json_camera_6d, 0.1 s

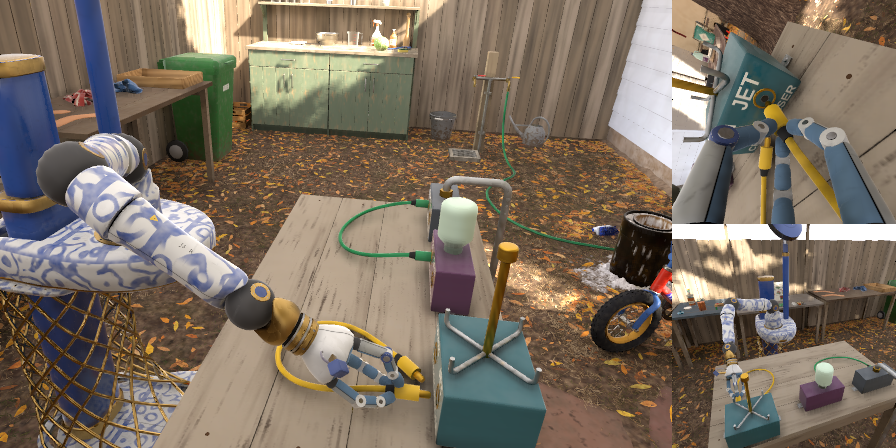R 82 254 749, 83 54 16, -55 72 42, 14, tips 0 -18 146, 12 5 147, -13 6 148. Base. Camera 607, 3 -90 -44
{"arm": {"position": [0.082, 0.254, 0.749], "rotation": [-0.110, 0.432, -0.895, -0.553, 0.722, 0.416], "gripper": 0.014, "thumb": [0.000, -0.018, 0.146], "index": [0.012, 0.005, 0.147], "middle": [-0.013, 0.006, 0.148]}, "base": [0.000, 0.000, 0.000]}

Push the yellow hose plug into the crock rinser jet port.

{"arm": {"position": [0.086, 0.254, 0.748], "rotation": [-0.110, 0.432, -0.895, -0.543, 0.728, 0.418], "gripper": 0.000, "thumb": [0.000, -0.009, 0.142], "index": [-0.009, -0.001, 0.136], "middle": [0.007, 0.000, 0.137]}, "base": [0.000, 0.000, 0.000]}
